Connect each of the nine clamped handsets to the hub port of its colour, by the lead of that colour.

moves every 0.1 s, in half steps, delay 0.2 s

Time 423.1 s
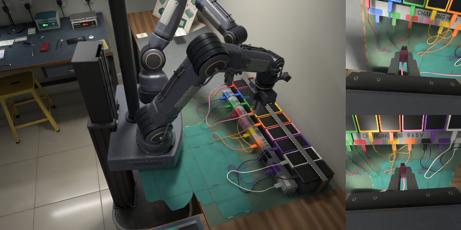C545 R582692437500600501533501405012e522600400 L562692483500600500533500406015e517605541

B502479486
hold
hold
hold
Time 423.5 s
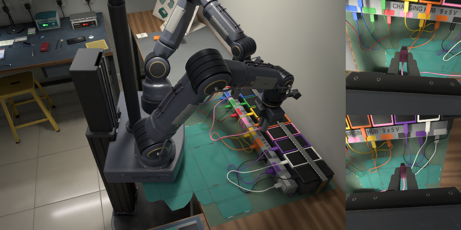C545 R583692422500600501528501404012e521600388 L564692468500600500529500404015e522605529

hold
hold
hold
hold
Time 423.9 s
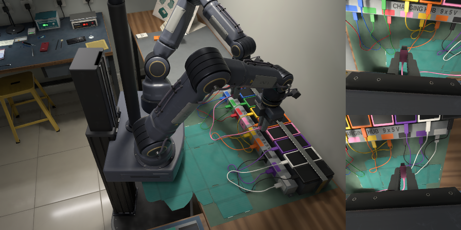C545 R583692423500600500529500404012e521600388 L564692469500600500529500404015e522605529

hold
R497510499 L505520509
R496522498 L511544519
R498538497 L510572536
R498550497 L505590546
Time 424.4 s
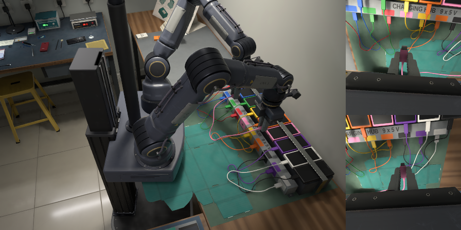C545 R582693423500600501529501404012e521600388 L564694470500600500529500404015e523605529

R496560498 L503604540
R496562498 L505612527e555546506
R498556497 L504614511e566556497
R498548497 L504614500e571560485
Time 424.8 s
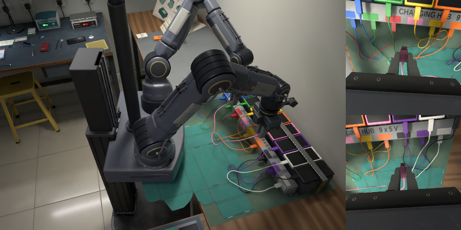C545 R582705422500600500529500404012e526603390 L567715478500600500529500404015e532613531

R497532499 L512600481e567558469
R497520499 L520582467e562556460
R497508499 L523548460e547542465
R497502499 L523518465
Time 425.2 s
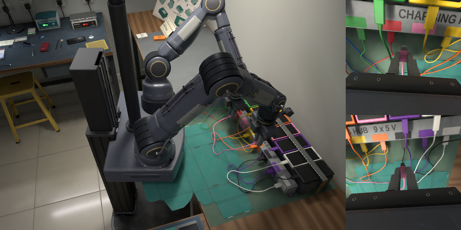C545 R582714422500600500529501404012e530605391 L569736478500600500529500404015e543623528

L513502478
L502498492499502498500
hold
hold
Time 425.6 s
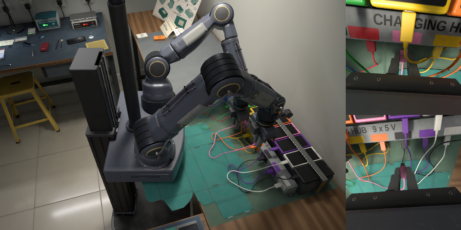C545 R582715422500600500529500404012e530605391 L573742471500600500529500404015e550629522

L508498505
L516498507
L516498507
L514498503
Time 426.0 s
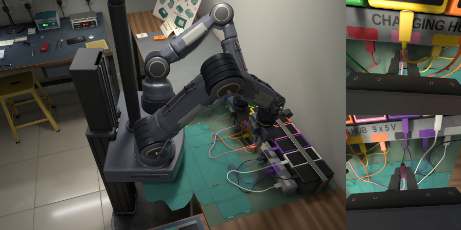C545 R582715422500600501529501404012e530605391 L574742471501600500528500404015e550629522

L515496505
L520496506
L527494510
L532494511
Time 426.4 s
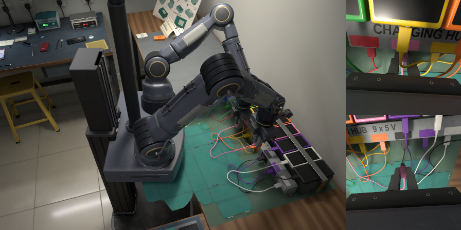C545 R582715422500600501529501404012e530605391 L576742472499600500528500404015e550630523

L532494511
hold
hold
hold
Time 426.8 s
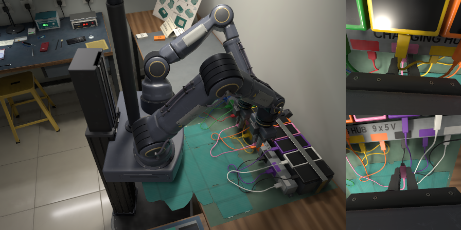C545 R582715422500600501529501404012e531606391 L578742473497600499528500404015e551632524

L509498504
L495500499
L492500498
hold
hold
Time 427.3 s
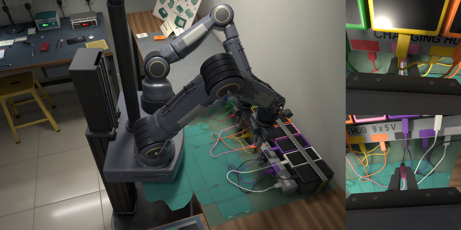C545 R582715422500600501529501404012e531606391 L578742472500600500528500404015e551630523

L493498500501500502511
hold
R497498499
hold
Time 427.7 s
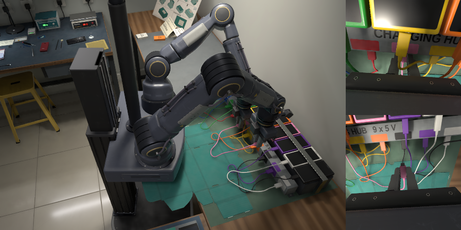C545 R582715422500600500529501404012e531605391 L578742472501600500528500404015e550630523

hold
hold
L499496498
L497476499
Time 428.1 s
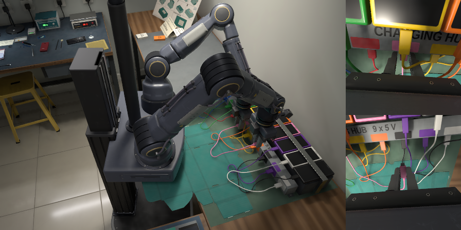C545 R582715422500600501529501404012e530605391 L577742472500600500528500404026e550630523

R499500503 L493452500e479476515
R508502516 L469426500e461456521
R517506536 L448412499e445440521
R526514562499500498500 L434410500
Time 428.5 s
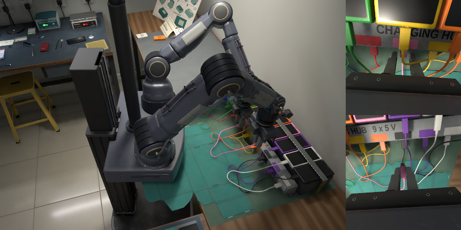C545 R582715422500600501528501404012e531606392 L576736472500600500528500404026e546624525

R530524577501502497500 L434424500
R536538572 L442446500
R535548551501500497500 L457472498
R530546531 L476488498
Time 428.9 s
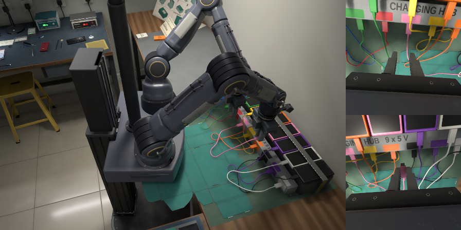C545 R588718434500600500528500404012e537610399 L564720472501600500528500404026e535614528

R522530513 L490496499
R513514502
hold
hold
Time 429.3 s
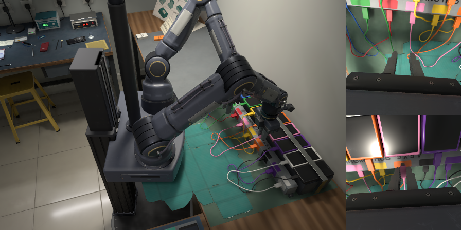C545 R594727441501600500528500404012e544618406 L559716472500600500528500404026e531610528

hold
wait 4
R504498500
R511500503
R514500503
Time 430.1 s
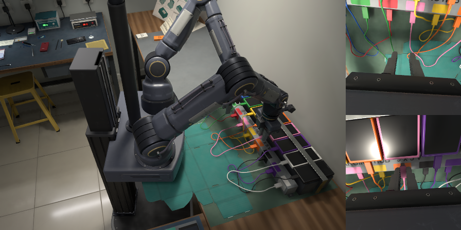C545 R595728441501600501528500404012e545618406 L559716472500600500528500404026e531610528

R514498503
R514494503
R518494506
R525492506
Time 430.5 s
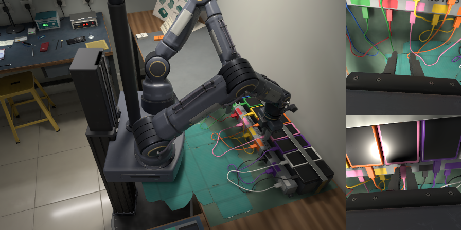C545 R598728442501600500528500404012e546621407 L559716472500600500528500404026e531610528

R527492507
R522492505
hold
hold
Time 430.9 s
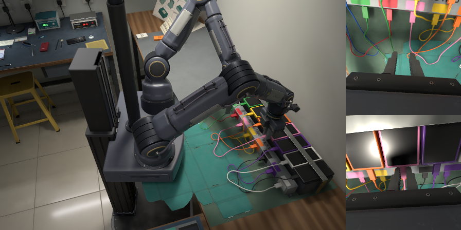C545 R599728442498600499528500404012e548623408 L558716472500600500528500404026e531611528

R507496500
R493498497
R491498496
R491498496501500497500
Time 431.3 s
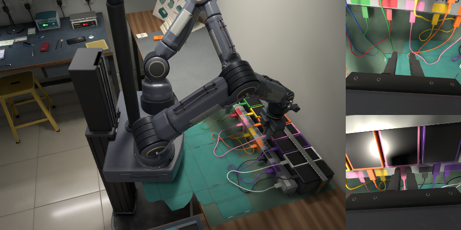C545 R599728442499600500528500404012e547622408 L558716472500600500528500404026e531611528

hold
hold
R497498499500500500500
hold
